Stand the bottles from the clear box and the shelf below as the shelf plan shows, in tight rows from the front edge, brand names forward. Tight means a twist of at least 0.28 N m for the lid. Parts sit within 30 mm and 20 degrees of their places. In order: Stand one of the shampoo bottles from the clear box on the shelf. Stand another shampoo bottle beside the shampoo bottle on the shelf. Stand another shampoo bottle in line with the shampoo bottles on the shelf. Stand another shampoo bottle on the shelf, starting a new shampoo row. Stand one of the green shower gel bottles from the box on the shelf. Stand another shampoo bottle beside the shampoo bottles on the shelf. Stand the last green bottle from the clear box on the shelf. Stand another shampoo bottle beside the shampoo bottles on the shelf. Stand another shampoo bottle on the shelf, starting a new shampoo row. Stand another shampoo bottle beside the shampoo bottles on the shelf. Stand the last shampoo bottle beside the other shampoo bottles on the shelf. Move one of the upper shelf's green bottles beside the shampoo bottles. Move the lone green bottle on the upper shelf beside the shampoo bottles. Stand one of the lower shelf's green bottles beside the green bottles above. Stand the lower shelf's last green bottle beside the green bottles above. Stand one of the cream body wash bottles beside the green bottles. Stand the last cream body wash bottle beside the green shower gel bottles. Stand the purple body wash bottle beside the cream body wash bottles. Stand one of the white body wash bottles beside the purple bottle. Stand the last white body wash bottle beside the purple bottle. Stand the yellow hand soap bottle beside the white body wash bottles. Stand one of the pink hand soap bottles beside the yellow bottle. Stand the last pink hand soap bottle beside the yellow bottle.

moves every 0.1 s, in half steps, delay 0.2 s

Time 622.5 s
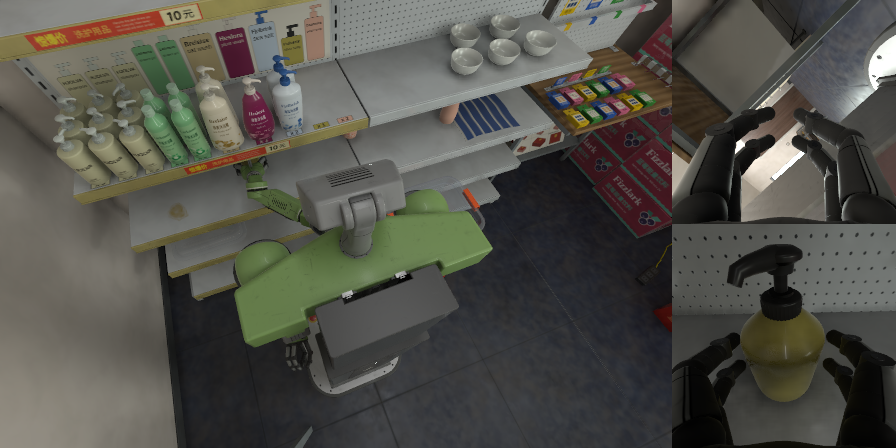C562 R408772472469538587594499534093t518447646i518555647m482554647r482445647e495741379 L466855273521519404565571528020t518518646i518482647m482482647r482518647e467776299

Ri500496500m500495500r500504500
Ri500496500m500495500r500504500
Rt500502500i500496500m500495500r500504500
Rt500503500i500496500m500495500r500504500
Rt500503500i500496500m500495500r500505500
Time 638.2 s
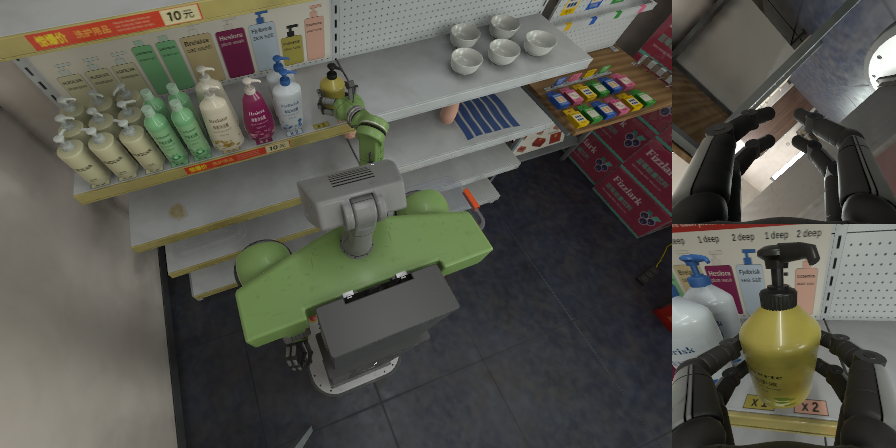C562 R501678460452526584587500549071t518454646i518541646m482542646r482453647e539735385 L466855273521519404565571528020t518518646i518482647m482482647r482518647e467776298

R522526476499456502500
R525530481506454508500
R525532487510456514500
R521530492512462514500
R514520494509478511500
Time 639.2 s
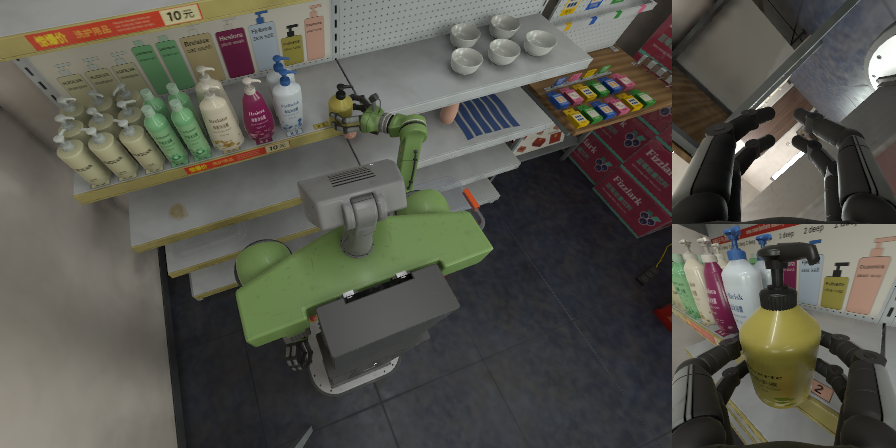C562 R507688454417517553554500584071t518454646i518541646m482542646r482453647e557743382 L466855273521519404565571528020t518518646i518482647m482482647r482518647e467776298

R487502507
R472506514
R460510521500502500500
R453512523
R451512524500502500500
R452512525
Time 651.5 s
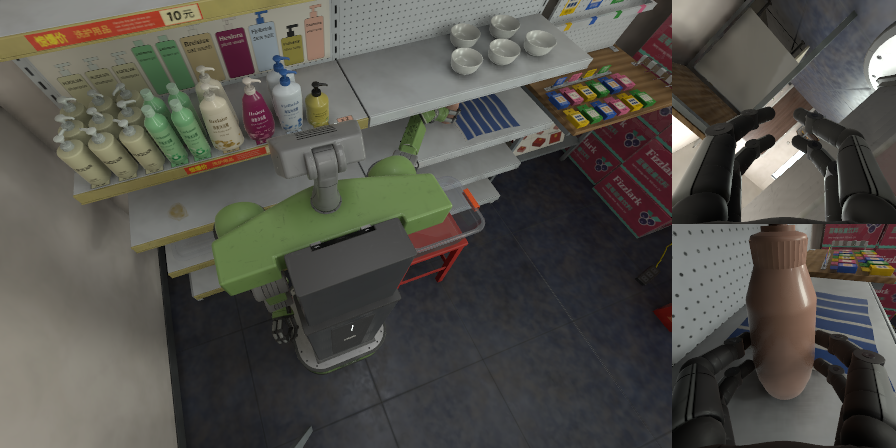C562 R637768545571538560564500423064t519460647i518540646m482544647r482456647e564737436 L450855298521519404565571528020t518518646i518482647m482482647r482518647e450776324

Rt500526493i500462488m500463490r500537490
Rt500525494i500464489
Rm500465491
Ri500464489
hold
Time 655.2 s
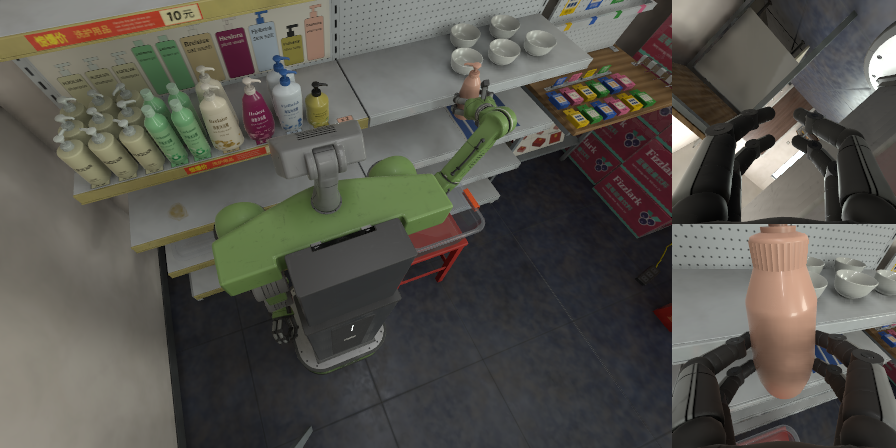C562 R614690474491544589598487516060t519462646i518537646m482540646r482459646e579724395 L450855298521519404565571528020t518518646i518482647m482482647r482518647e450776324

R383440518502438515500e510446535
R375450524500436519500
R373460530500436521500
R373468538500438521500
R372476546498438518500
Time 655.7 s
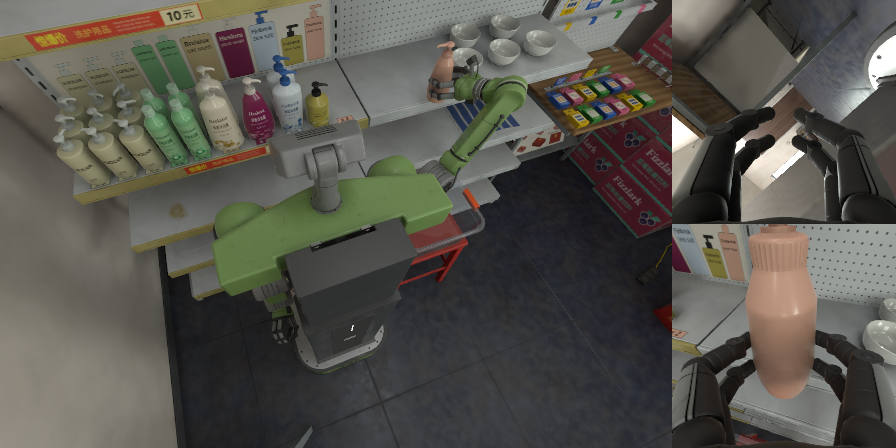C562 R583676479440540570575496566060t519462646i518537646m482540646r482459646e581709404 L450855298521519404565571528020t518518646i518482647m482482647r482518647e450776324

R375488559498440514500
R378500569499444510500
R383514573499448504500
R389526568501452498500
R402534553502460492500
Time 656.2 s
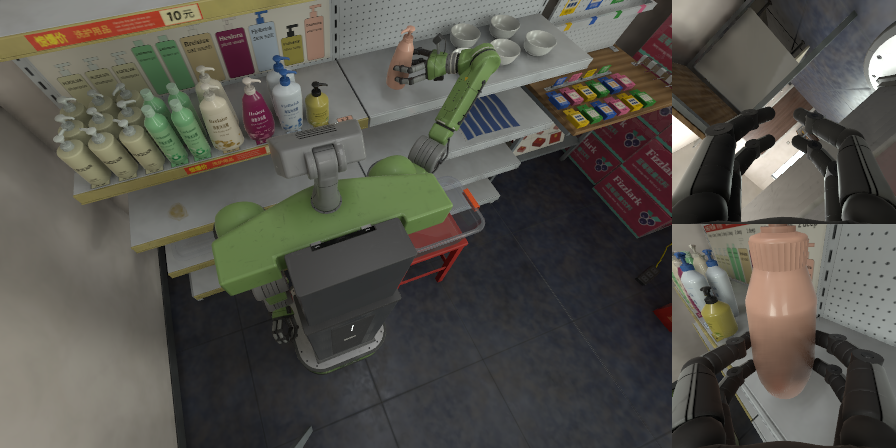C562 R551674493410533529532502595060t519462646i518537646m482540646r482459646e573699423 L450855298521519404565571528020t518518646i518482647m482482647r482518647e450776324

R421536538501470490500e464484556
R453522517500482494500e479496535
R482506503e491502514
Re499504502
hold
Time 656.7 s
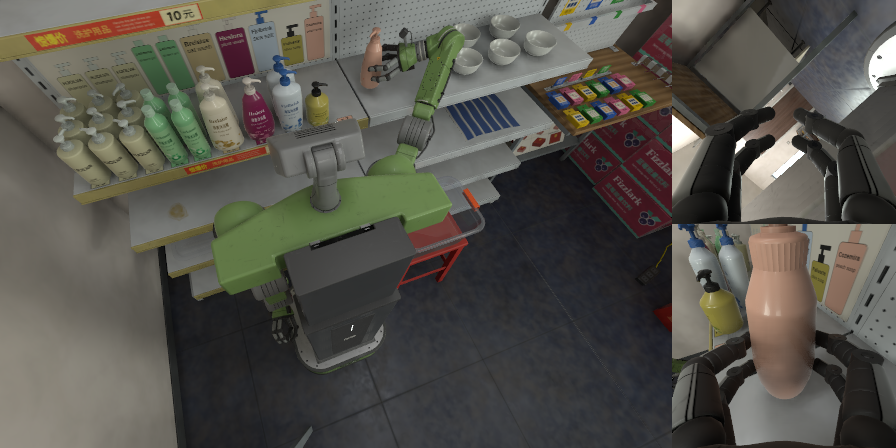C562 R535682502408538507508500600060t519462646i518537646m482540646r482459646e566695435 L450855298521519404565571528020t518518646i518482647m482482647r482518647e450776324

hold
hold
hold
hold
R497496495
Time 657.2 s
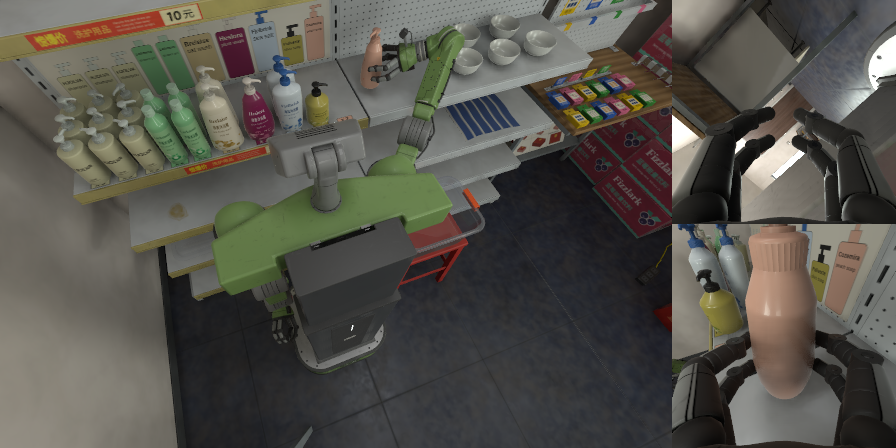C562 R535682502408538508509500600060t519462646i518537646m482540646r482459646e566695435 L450855298521519404565571528020t518518646i518482647m482482647r482518647e450776324

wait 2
R499496497
hold
B496500500
B484499500
B468497500
B454496500
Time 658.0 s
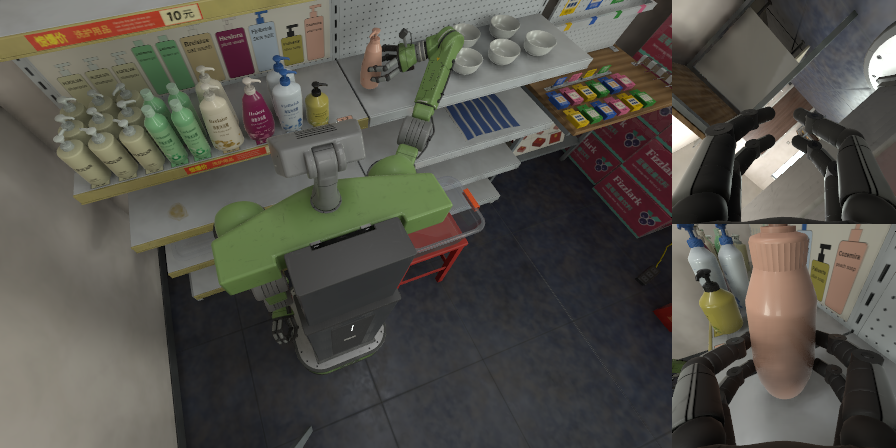C562 R535682501408538507508501600060t519462646i518537646m482540646r482459646e567695433 L450855297521518404565571528020t518518646i518482647m482482647r482518647e451776322

B447496500
B448496500
B457497500
B472498500
hold
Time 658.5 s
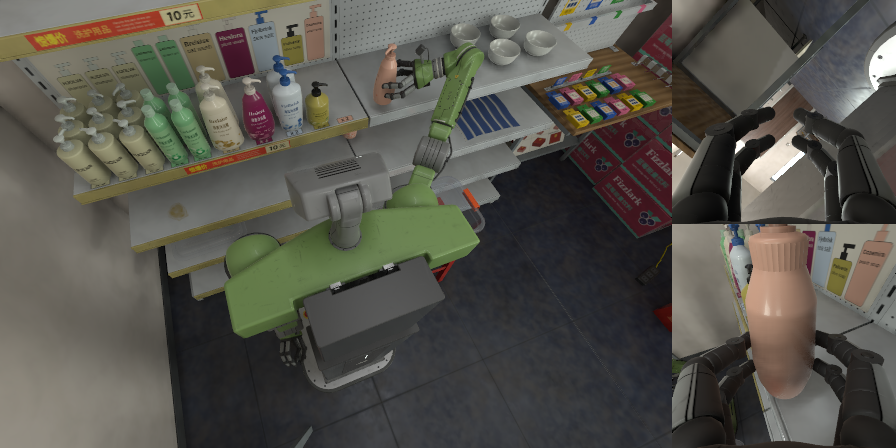C562 R547681475408538508509500600060t519462646i518537646m482540646r482459646e577695410 L462855273521519404565571528020t518518646i518482647m482482647r482518647e462776299

hold
hold
hold
hold
hold
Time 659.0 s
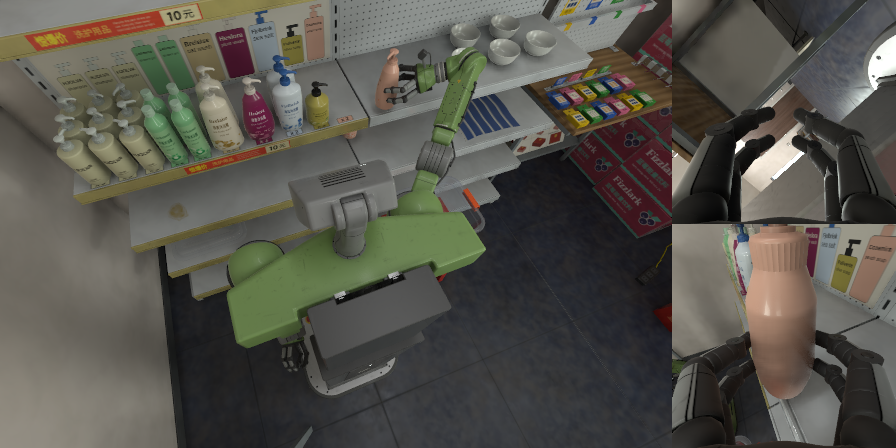C562 R547682476408538507508501600060t519462646i518537646m482540646r482459646e578695408 L462855272521518404565571528020t518518646i518482647m482482647r482518647e462776298

hold
hold
hold
hold
R499496497
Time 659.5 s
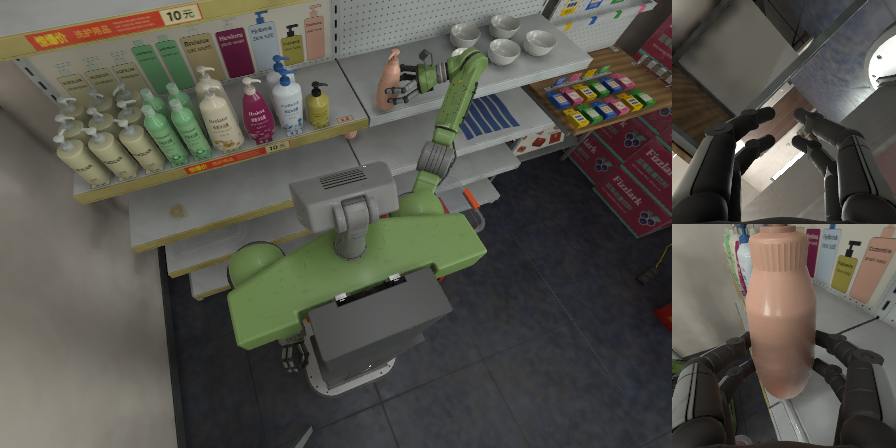C562 R547682475408538508509501600060t519462646i518537646m482540646r482459646e578695408 L462855271521519404565571528020t518518646i518482647m482482647r482518647e463776297

R498504506
R496512520
R492520533501502498500
R490522539
R491518537501502498500
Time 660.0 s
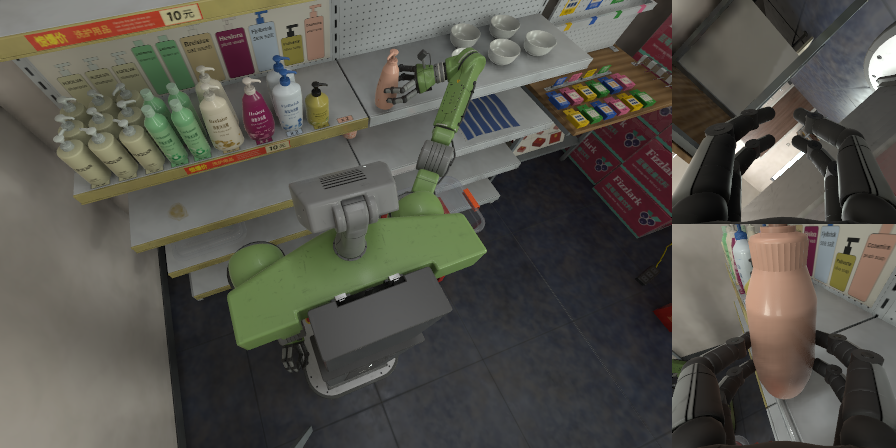C562 R547685480408538508509500600060t519462646i518537646m482540646r482459646e578696411 L462855271521519404565571528020t518518646i518482647m482482647r482518647e463776297

R493512529
R492506520
R493504515
R496504507
R498504499
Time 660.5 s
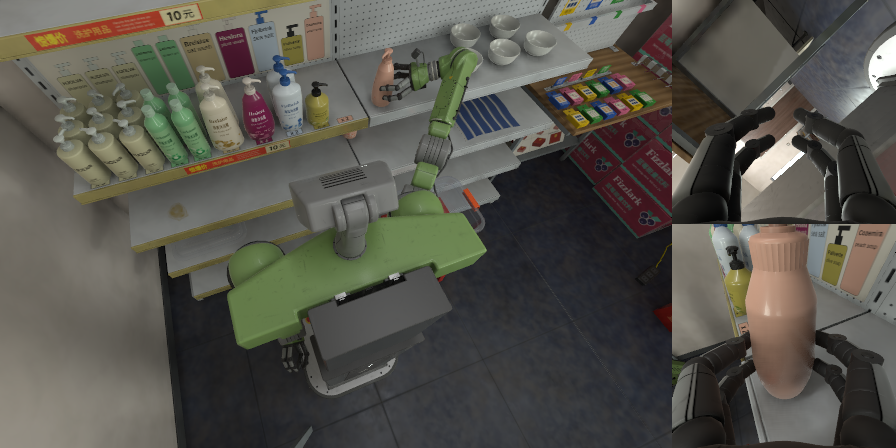C562 R545689488408539508509500600060t519462646i518537646m482540646r482459646e577695416 L462855271521519404565571528020t518518646i518482647m482482647r482518647e463776297

R499502496
hold
hold
R499500496t500513498i501481497m501482497r501519497
Rt500501500i500499500m500500501r500501500
Rt500499500i500501500m500501500r500499500
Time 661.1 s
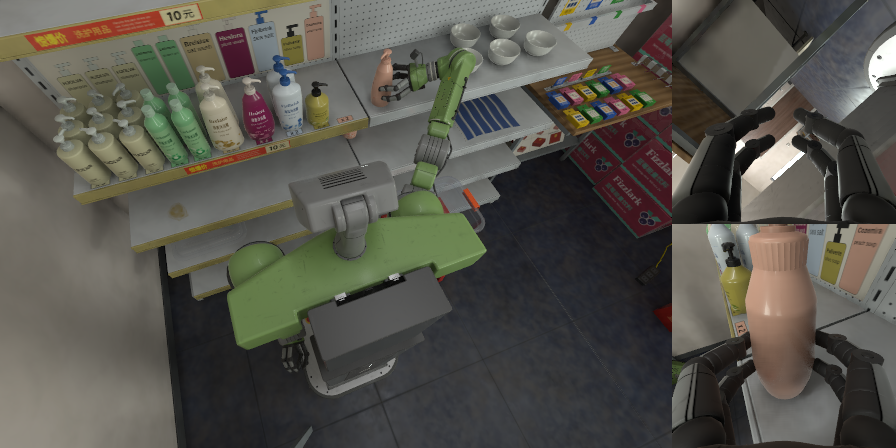C562 R545690488408539509509500600060t519462646i518537646m482540646r482459646e577696416 L462855271521519404565571528020t518518646i518482647m482482647r482518647e463776297

Rt500499500i500501500m500501500r500499500
Rt500498500i500501500m500501500r500499500
Rt500498500i500502500m500502500r500498500
Rt500491500i500510500m500508500r500492500
Rt500487500i500515500m500513500r500487500
R499496497t499488500i500513500
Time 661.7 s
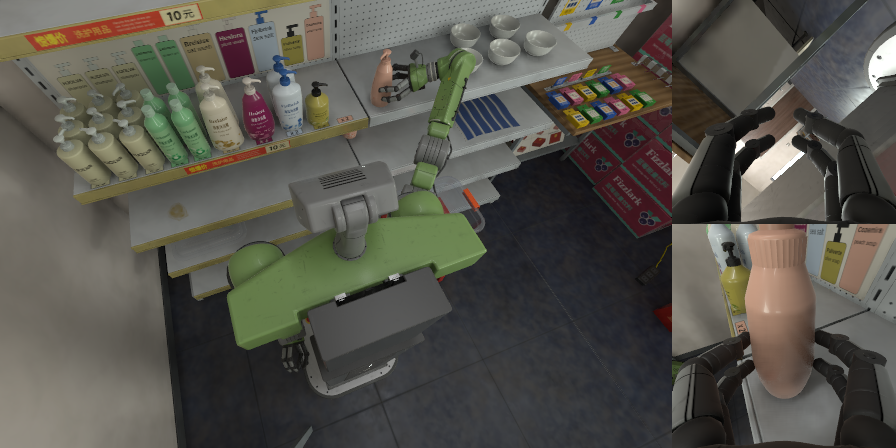C562 R545691488408539509510500600071t519456646i518543647m482545647r482454647e577696416 L462855271521519404565571528020t518518646i518482647m482482647r482518647e463776297

Rr500494500
hold
Rt500499500
hold
hold
R499498496501504498500
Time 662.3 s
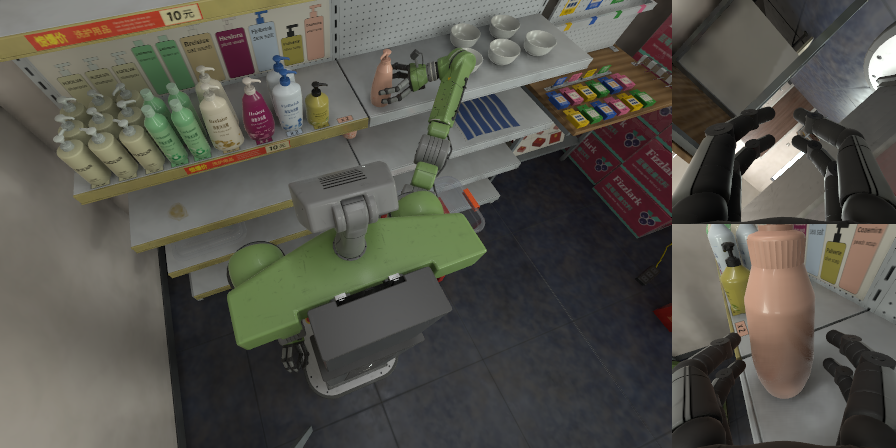C562 R545691488408539509510500600096t518444647i518556647m482556647r482444647e577696416 L462855271521519404565571528020t518518646i518482647m482482647r482518647e463776297

R497498495500514500500
R498498493500528500500
R497498491500540500500
R495498490500550500500
R493498489502556501500
R493498489502560501500
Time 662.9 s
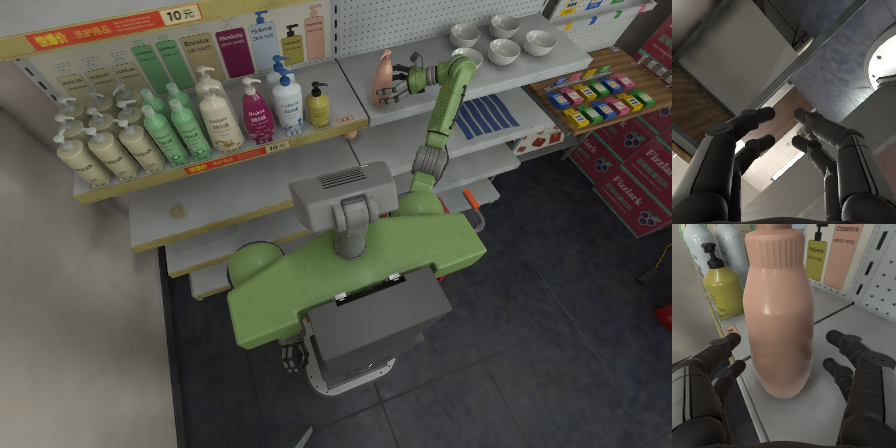C562 R545691488413540529532500595096t518444647i518556647m482556647r482444647e576711409 L462855271521519404565571528020t518518646i518482647m482482647r482518647e463776297

R492498491501562503500
R492498491501562503500
R492498493502560501500
R494498494501558498500
R493500496500556500500
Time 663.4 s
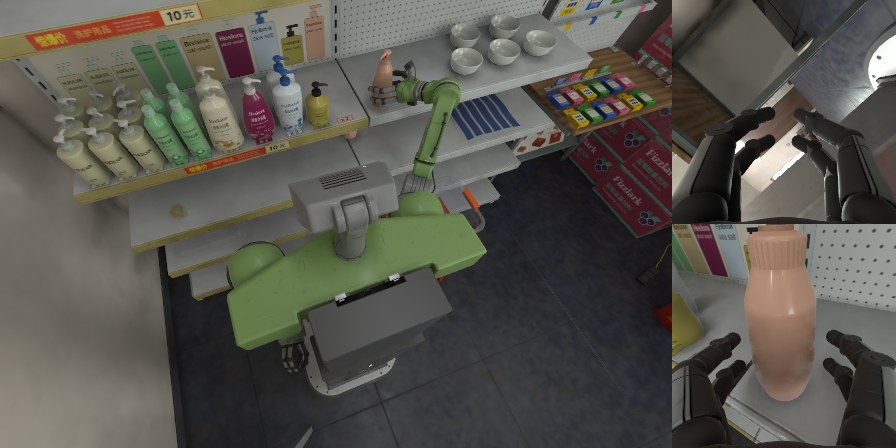C562 R544691487441538571577500564096t518444647i518556647m482556647r482444647e566728396 L462855271521519404565571528020t518518646i518482647m482482647r482518647e463776297

R493500496500554500500
R495500496501552498500
R495498496501552498500
R495498496500552500500
R494498498500552500500
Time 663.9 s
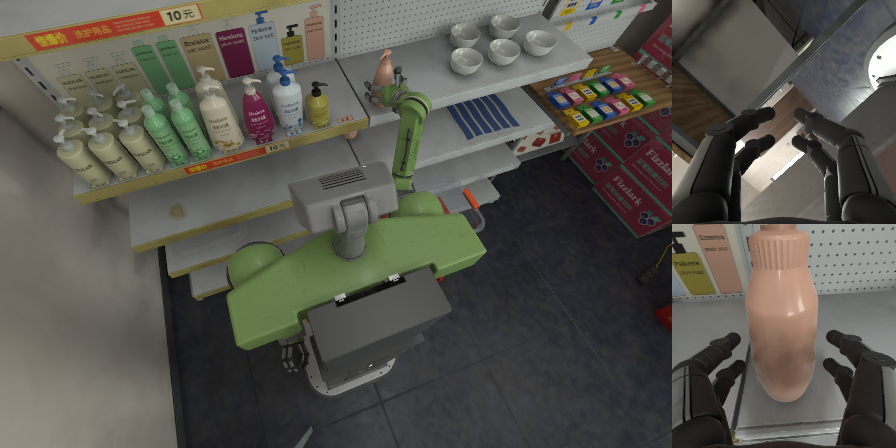C562 R543691487481538591598500520096t518444647i518556647m482556647r482444647e551734392 L462855271521519404565571528020t518518646i518482647m482482647r482518647e463776297

R494500500499552497500
R492500500499556497500
R492500500500558500500
R494500500500562500500
R493500502499564497500
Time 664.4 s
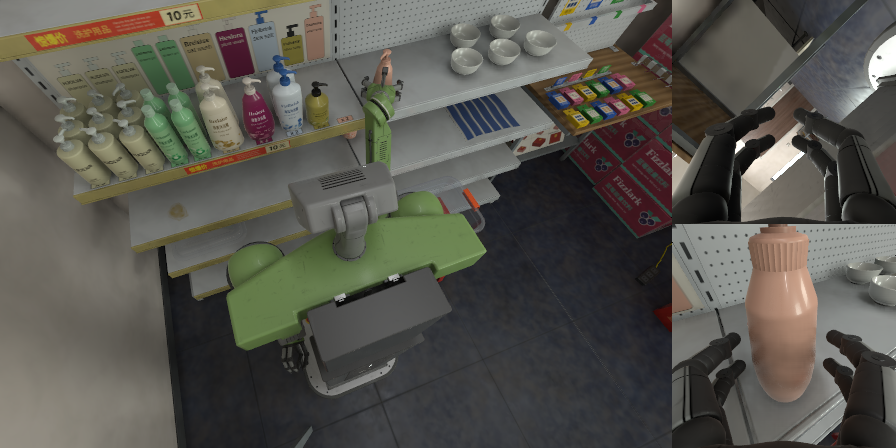C562 R543691487525538589596501473096t518444647i518556647m482556647r482444647e535732393 L462855271521519404565571528020t518518646i518482647m482482647r482518647e463776297

R493498502499560497500
R495498503501552498500
R497498501501536498500
hold
R503498497500504500500
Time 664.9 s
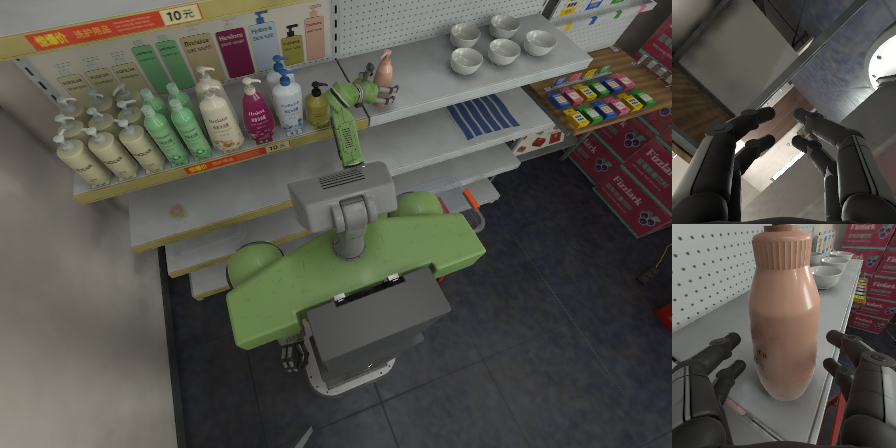C562 R542691488566538565571500429096t518444647i518556647m482556647r482444647e523723400 L462855271521519404565571528020t518518646i518482647m482482647r482518647e463776297

hold
hold
R500500500t500506500i500495500m500495500r500505500
hold
Ri500495500m500495500r500505500
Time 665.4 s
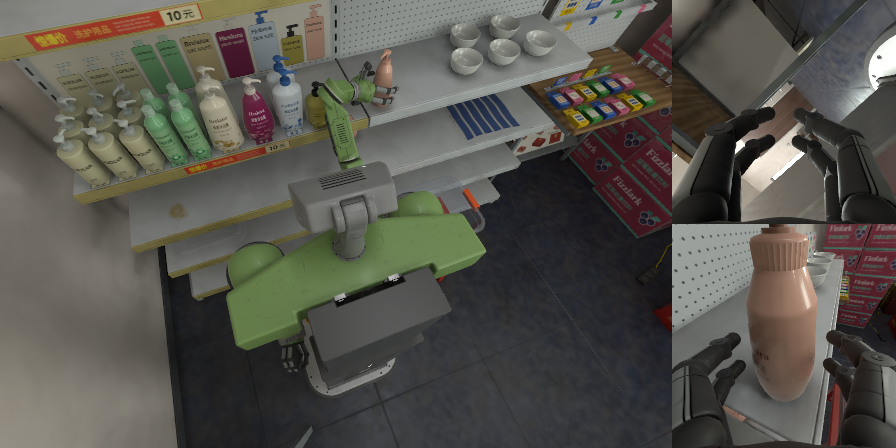C562 R542690487568538563568500426096t518444647i518556647m482556647r482444647e523722400 L462855271521519404565571528020t518518646i518482647m482482647r482518647e463776297

Ri500495500m500495500r500505500
Rt500501500i500495500m500495500r500505500
Rt500502500i500495500m500495500r500505500
Rt500503500i500495500m500495500r500505500
Rt500504500i500495500m500495500r500505500
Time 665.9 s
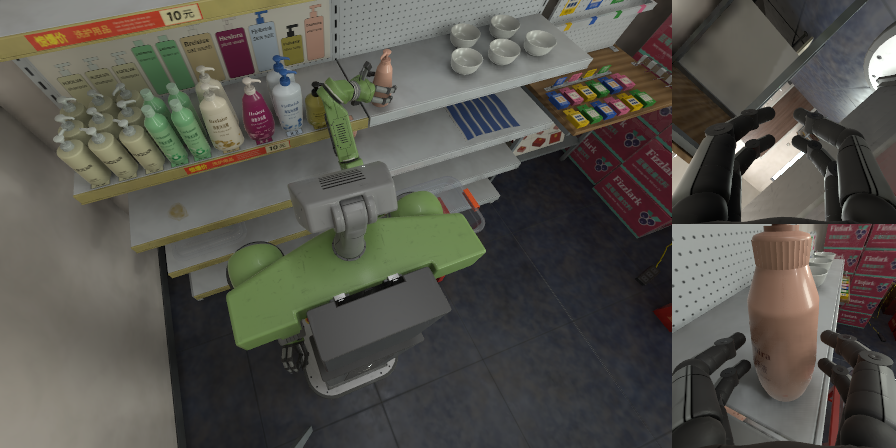C562 R542691487568538563568500426082t518450647i518548647m482548647r482452647e523722400 L462855271521519404565571528020t518518646i518482647m482482647r482518647e463776297

Rt500504500i500495500m500495500r500505500
Rt500503500i500495500m500495500r500505500
Rt500504500i500495500m500501500r500505500
Rt500505500i500495500m500501500r500501500
Rt500505500i500500499r500499500
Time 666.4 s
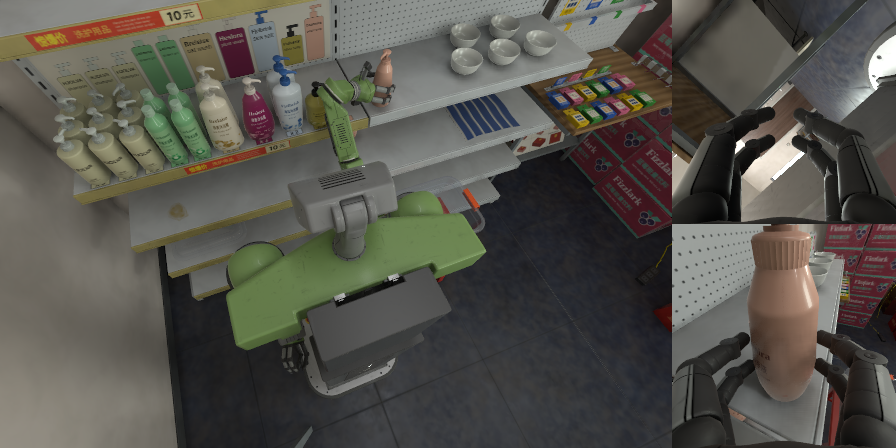C562 R542691487568538563568500426070t518455647i518541647m482543647r482458647e523722400 L462855271521519404565571528020t518518646i518482647m482482647r482518647e463776297

Rt500505500i500501500r500499500
Rt500505500
Rt500505500
Rt500505499i500491499m500491499r500508499
Rt500514497i500477496m500476497r500522497
Rt500523494i500465491m500464492r500534492
Rt500525494i500464490m500463491r500536491
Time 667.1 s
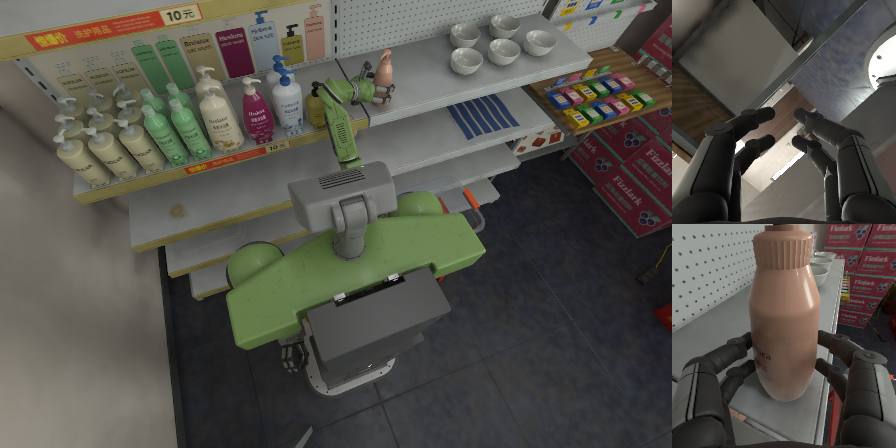C562 R542691488568538563568500426059t518463646i518538646m482542646r482460646e523722400 L462855271521519404565571528020t518518646i518482647m482482647r482518647e463776297

hold
Rt500525493
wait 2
R499486496
R497474495500498500500
R495460488500492500500
R489456480498484499500
R481458467494470498500
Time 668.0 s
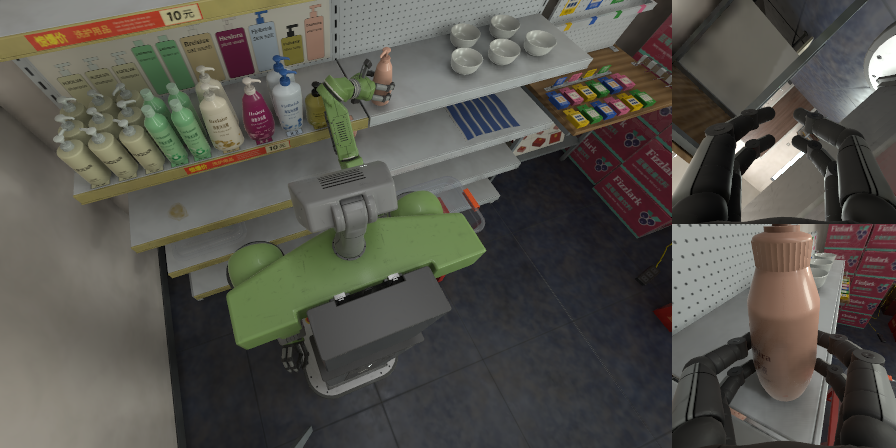C562 R541687487567539564569499428059t518464646i518538646m482541646r482460646e522720401 L462855271521519404565571528020t518518646i518482647m482482647r482518647e463776297

R476466461490456499500
R477472466489446503500
R481476473492442506500
R486476483493442508500
R492476491495444509500
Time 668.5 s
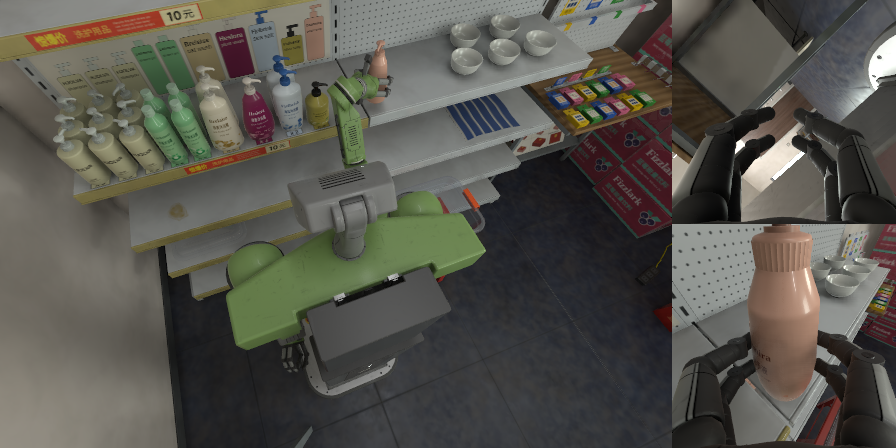C562 R535679480537544582592496461059t518464646i518538646m482541646r482460646e527720396 L462855271521519404565571528020t518518646i518482647m482482647r482518647e463776297

R497474497498446508500
R500474500500448508500
R503474499500450508500
R505478497498450506500e567488527
R508482496498448506500
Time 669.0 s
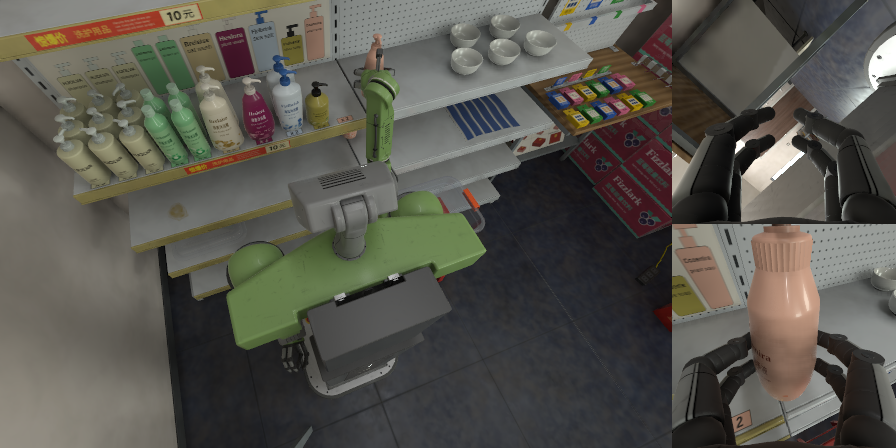C562 R533674480492547588600502508059t518464646i518538646m482541646r482460646e542715396 L462855271521519404565571528020t518518646i518482647m482482647r482518647e463776297

R507484498500446506500
R505488497500442506500
R504490501503438505500
R503494509505436504500
R500498521509436505500
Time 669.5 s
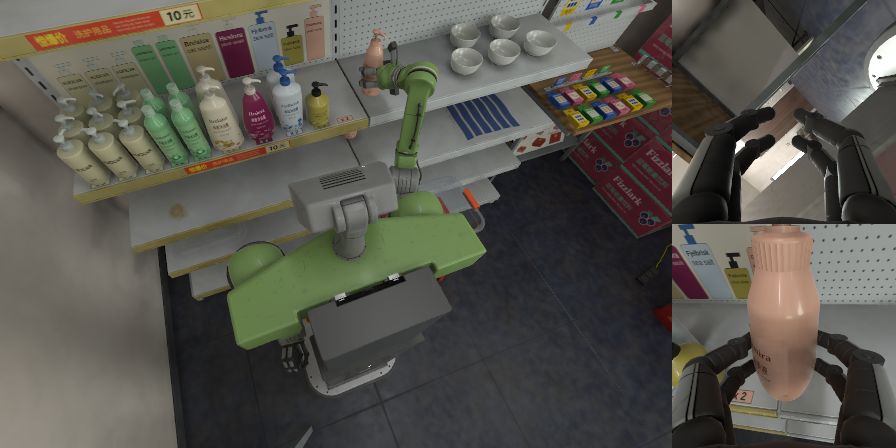C562 R532671480449547572583505555059t518464646i518538646m482542646r482460646e559711401 L462855271521519404565571528020t518518646i518482647m482482647r482518647e463776297

R495506536511438505500
R490514545513438504500
R482530545510438503500
R472542535508438502500e506458556
R467542519503446503500
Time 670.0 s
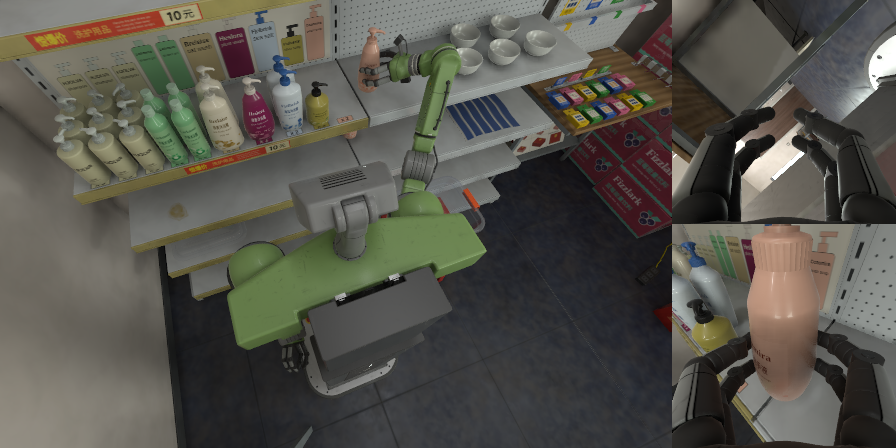C562 R530675489416540536539501592059t518464646i518538646m482542646r482460646e568702411 L462855271521519404565571528020t518518646i518482647m482482647r482518647e463776297

R470532503501458503500
R483516493501476503500
R494502492
hold
hold
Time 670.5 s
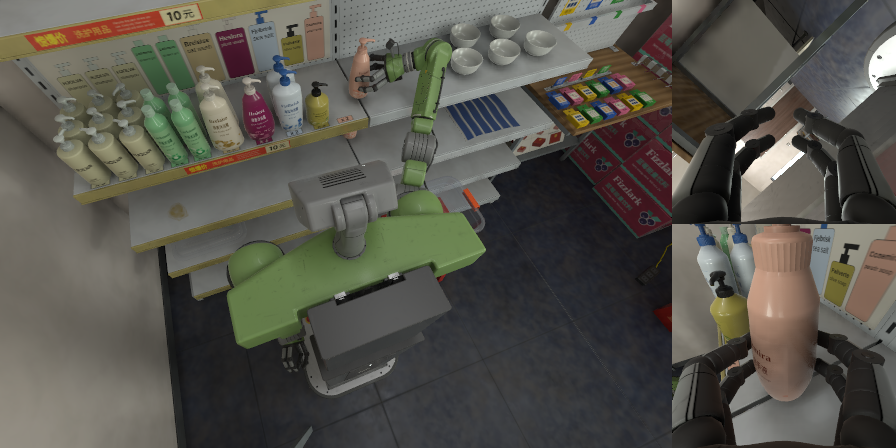C562 R524683491408537508508500600059t518464646i518538646m482542646r482460646e567695418 L462855271521519404565571528020t518518646i518482647m482482647r482518647e463776297

R483502495499508497500
R464506493499512497500
R448510492499514497500
R444510493501512498500
R442510499500508500500
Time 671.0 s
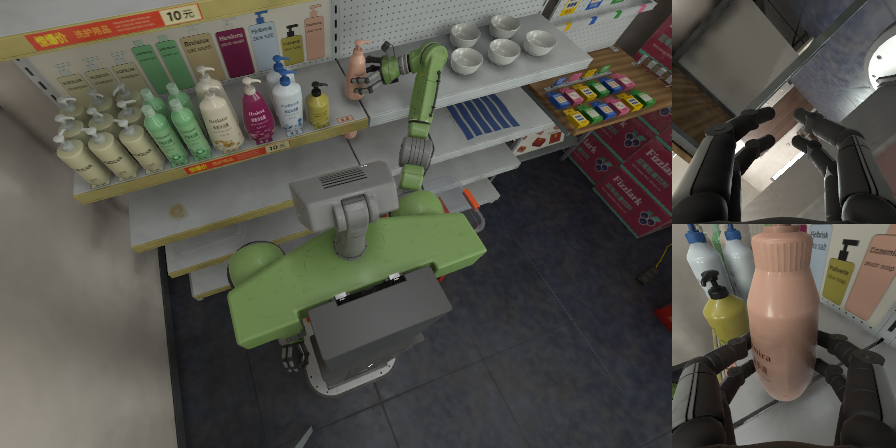C562 R518685490409539514515500599059t518464646i518538646m482542646r482460646e563701417 L462855271521519404565571528020t518518646i518482647m482482647r482518647e463776297

R444510504500504500500
R450508505
R459506504
R468502501
R477502499
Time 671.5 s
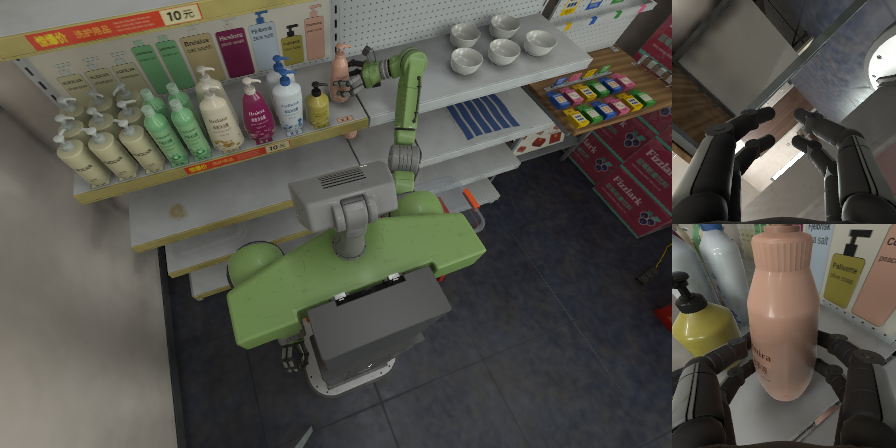C562 R504689492410540517519500598059t518464646i518538646m482542646r482460646e556706417 L462855271521519404565571528020t518518646i518482647m482482647r482518647e463776297

R488506498
R497508497
hold
hold
hold
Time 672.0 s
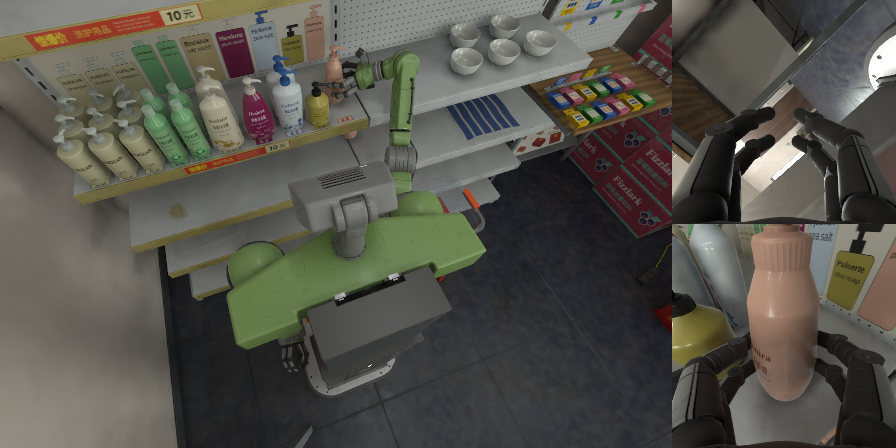C562 R501690492410539518519500598059t518464646i518538646m482542646r482460646e554708416 L462855271521519404565571528020t518518646i518482647m482482647r482518647e463776297

hold
R499500497t500512498i500481497m500481497r500519497
Rt500501500i500499500m500500501r500501500
Rt500499500i500501500m500501500r500499500
Rt500499500i500501500m500501500r500499500
Rt500499500i500502500m500501500r500499500
Rt500498500i500502500m500502500r500498500
